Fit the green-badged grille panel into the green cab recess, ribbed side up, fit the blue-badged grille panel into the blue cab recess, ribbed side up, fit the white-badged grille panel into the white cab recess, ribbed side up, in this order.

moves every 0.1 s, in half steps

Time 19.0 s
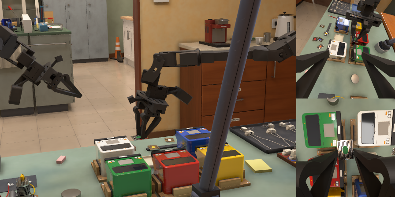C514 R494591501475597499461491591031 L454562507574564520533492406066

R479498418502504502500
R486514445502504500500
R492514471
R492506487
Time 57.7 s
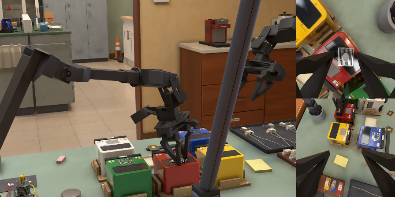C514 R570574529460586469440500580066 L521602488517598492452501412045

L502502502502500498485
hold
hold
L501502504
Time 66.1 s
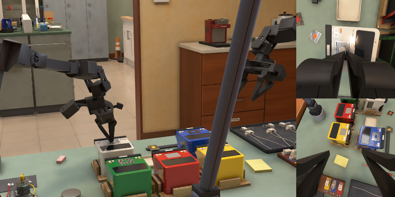C514 R570574529460586469440500580066 L473601524519598507524502403003

L480418513511500494500
L476422513
L479428511
L485436508
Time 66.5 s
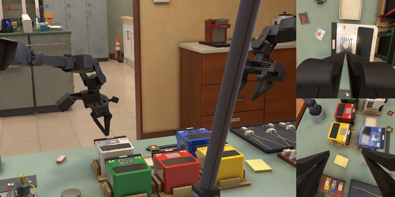C514 R570574529460586469440500580066 L470597525519598507523503403003

L491442507509500495500
L495448507
hold
hold
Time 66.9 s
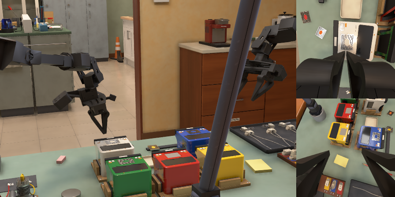C514 R570574529460586469440500580066 L468595525519598507524502403003

L501452506
hold
L501450504511500494540
L496436501511500494540
L488422489510498497540
L477412465508498497540
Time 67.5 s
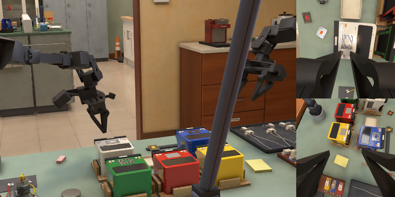C514 R570574529460586469440500580066 L467594525519598507524503403017

L468406440506498499540
L459408419506500499535
L455412409
L456418413
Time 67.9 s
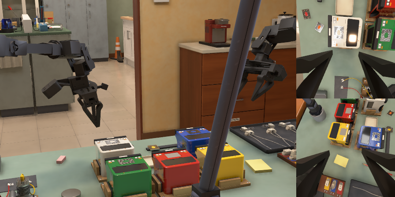C514 R570574529460586469440500580066 L463585516519598507524502403053

L459426421
L467438438506502497500
L473448451
L481460468
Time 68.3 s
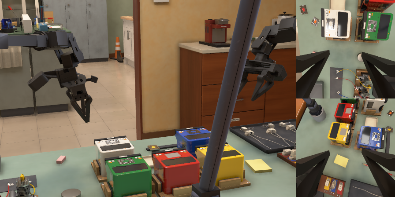C514 R570574529460586469440500580066 L458577505519598507523503403066

L487466478
hold
hold
hold
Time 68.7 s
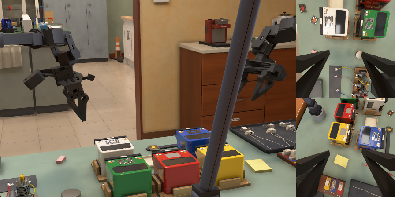C514 R570574529460586469440500580066 L456576503519598507523503403066

hold
hold
hold
hold
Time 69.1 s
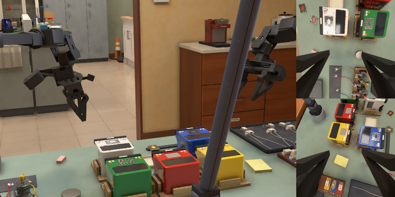C514 R570574529460586469440500580066 L456576503519598507523502403066

hold
hold
